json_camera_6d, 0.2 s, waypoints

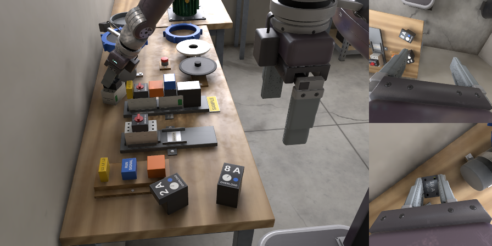R -223 -133 1016, -49 56 67, 35 -57 74, 34. L 134 -17 460, 3 78 62, 8 62 -78, 94. Base. Camera 590, -3 -78 -62
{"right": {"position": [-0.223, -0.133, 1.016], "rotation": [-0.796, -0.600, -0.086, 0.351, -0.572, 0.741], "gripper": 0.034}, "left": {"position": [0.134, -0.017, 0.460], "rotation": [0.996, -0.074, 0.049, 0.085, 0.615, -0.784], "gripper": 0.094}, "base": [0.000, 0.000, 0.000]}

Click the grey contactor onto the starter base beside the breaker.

{"right": {"position": [-0.223, -0.134, 1.015], "rotation": [-0.796, -0.599, -0.085, 0.351, -0.572, 0.741], "gripper": 0.024}, "left": {"position": [0.134, -0.017, 0.460], "rotation": [0.996, -0.073, 0.050, 0.085, 0.616, -0.784], "gripper": 0.094}, "base": [0.000, 0.000, 0.000]}
